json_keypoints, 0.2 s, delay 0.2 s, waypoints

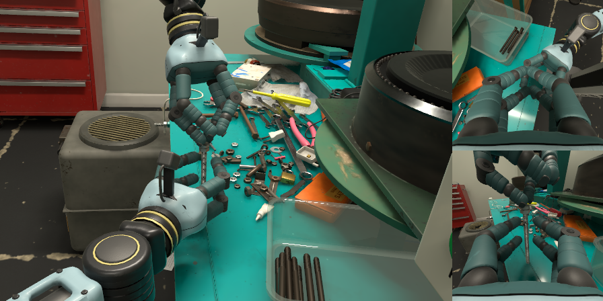R 347 199 82, 45 89 0, 89 -45 0, 18, tips 19 -17 131, 19 17 131, -19 16 131, -19 -17 131. L 354 197 150, 18 -64 -74, -97 -26 -1, 0, tips 19 5 131, 19 -8 131, -19 -2 128, -19 10 131. Camera 293 -324 398, 14 87 -47, 99 -13 6
{"right": {"points": [292.8, 92.1, 81.6, 330.4, 207.7, 82.1, 364.0, 190.6, 82.0], "thumb": [18.6, -17.4, 131.1], "index": [18.6, 16.5, 131.0], "middle": [-18.6, 16.3, 131.2], "ring": [-18.6, -17.4, 131.4]}, "left": {"points": [332.5, 273.8, 238.9, 344.5, 194.0, 149.5, 363.8, 199.2, 149.7], "thumb": [18.6, 5.2, 130.8], "index": [18.6, -7.6, 130.7], "middle": [-18.6, -1.9, 128.0], "ring": [-18.6, 10.1, 131.1]}}

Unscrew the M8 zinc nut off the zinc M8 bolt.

{"right": {"points": [264.3, 30.7, 96.1, 300.9, 146.5, 96.0, 334.6, 129.7, 96.1], "thumb": [18.6, -17.9, 131.8], "index": [18.6, 16.7, 131.0], "middle": [-18.6, 17.0, 131.2], "ring": [-18.6, -16.5, 131.4]}, "left": {"points": [333.6, 272.5, 235.7, 344.6, 193.2, 145.6, 364.7, 198.6, 145.7], "thumb": [18.5, 3.0, 129.7], "index": [18.6, -3.5, 128.9], "middle": [-18.6, -2.4, 129.0], "ring": [-18.6, 5.5, 129.1]}}
